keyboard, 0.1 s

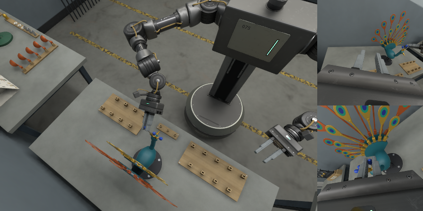R -83 747 254, -26 42 -87, -71 53 47, 13. L 357 684 120, -83 20 -53, -54 0 84, 30. Base. Camera 1031, -3 90 44, 100 4 0

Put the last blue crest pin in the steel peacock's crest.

R> d2 f3 s1 x4
